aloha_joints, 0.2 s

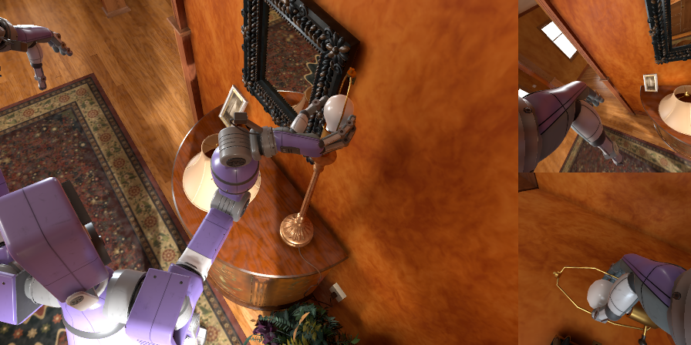R joints 92 12 7 105 -59 -78 91, 404 -478 702, 79 -57 25, -58 -81 0, 55, tips 15 12 125, 21 81 126, 4 82 125, -13 77 122. L joints 146 25 -68 52 80 -115 27, 447 193 635, 0 0 -100, -100 0 0, 96, tips 15 12 123, 21 -106 124, 4 -106 125, -13 -107 122. Torso joints 526. Camera -82 -401 1246, 50 8 -87, 20 -98 3
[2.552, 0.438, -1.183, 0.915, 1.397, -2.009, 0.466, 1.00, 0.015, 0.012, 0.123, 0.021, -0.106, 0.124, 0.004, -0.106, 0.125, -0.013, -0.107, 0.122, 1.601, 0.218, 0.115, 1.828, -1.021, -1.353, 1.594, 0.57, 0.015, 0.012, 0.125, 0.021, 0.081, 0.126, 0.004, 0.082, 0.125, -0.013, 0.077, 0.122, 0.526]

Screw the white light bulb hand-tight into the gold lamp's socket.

[2.553, 0.438, -1.183, 0.916, 1.397, -2.010, 0.466, 1.00, 0.015, 0.012, 0.123, 0.021, -0.106, 0.124, 0.004, -0.106, 0.125, -0.013, -0.107, 0.122, 1.598, 0.219, 0.093, 1.802, -1.086, -1.347, 1.630, 0.59, 0.015, 0.010, 0.125, 0.021, 0.082, 0.126, 0.004, 0.083, 0.125, -0.013, 0.077, 0.122, 0.526]
